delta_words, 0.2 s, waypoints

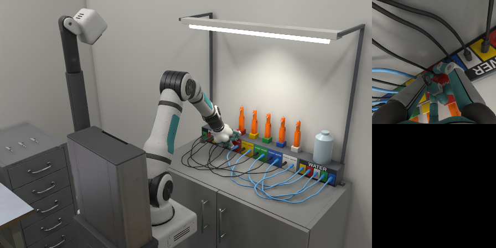R 184 835 1662, 36 84 40, 57 -54 63, 39, tips 0 28 100, 10 -3 144, 16 22 108, -16 22 108, -8 -3 142. Base. Camera 875, -1 39 92, 100 3 0

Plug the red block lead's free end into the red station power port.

R right 1 away 1 tipaway 0 open 1t500500499i511497500m500500501r500500500l489497501 B499500500
